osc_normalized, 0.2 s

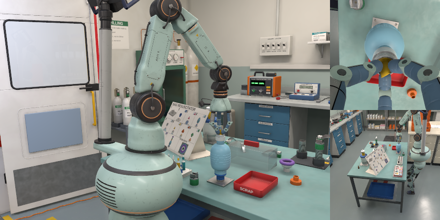R 294 -135 1020, 2 1 -100, 95 -31 2, 9, tips 0 -12 146, 12 7 146, -10 6 146. Base. Camera -758 -821 1342, 71 69 -18, 69 -72 -3

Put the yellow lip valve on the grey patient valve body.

[0.000, -0.001, 0.006, 0.000, 0.000, 0.000, 1.00, 0.000, -0.044, 0.025, 0.058, 0.037, 0.037, -0.064, 0.044, 0.040, 0.000, 0.000, 0.000]
